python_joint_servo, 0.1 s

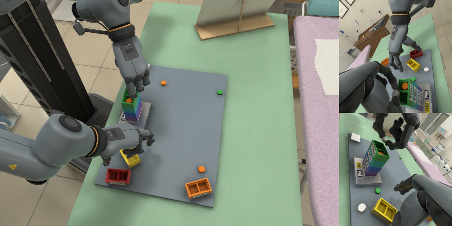R joints 78 76 -114 93 -25 24 96, 544 -219 68, 2 0 -100, 45 89 0, 96, tips 17 -11 122, 29 102 125, 6 106 125, -13 40 66. L joints 37 20 -57 115 19 -85 42, 478 -83 132, -1 4 -100, -83 55 3, 5, tips 17 -30 107, 25 -59 109, 6 -45 67, -13 -42 60. Torso joints 727. Base. Camera 800 -404 674, -30 46 -83, 86 52 -2
right.servo_j([1.357, 1.320, -1.997, 1.627, -0.443, 0.425, 1.680])
right.gripper.move(0.096)
right.move_thumb(0.017, -0.011, 0.122)
right.move_index(0.029, 0.102, 0.125)
right.move_middle(0.006, 0.106, 0.125)
right.move_ring(-0.013, 0.040, 0.066)
left.servo_j([0.641, 0.354, -0.991, 2.003, 0.338, -1.491, 0.732])
left.gripper.move(0.005)
left.move_thumb(0.017, -0.030, 0.107)
left.move_index(0.025, -0.059, 0.109)
left.move_middle(0.006, -0.045, 0.067)
left.move_ring(-0.013, -0.042, 0.060)
torso.move(0.727)
base.move(0.000, 0.000, 0.000)

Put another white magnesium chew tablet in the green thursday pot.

right.servo_j([1.352, 1.320, -1.997, 1.632, -0.445, 0.418, 1.678])
right.gripper.move(0.074)
right.move_thumb(0.017, 0.005, 0.123)
right.move_index(0.028, 0.092, 0.125)
right.move_middle(0.006, 0.094, 0.125)
left.servo_j([0.633, 0.353, -1.002, 2.007, 0.326, -1.490, 0.738])
left.gripper.move(0.000)
left.move_thumb(0.018, -0.033, 0.106)
left.move_index(0.025, -0.057, 0.107)
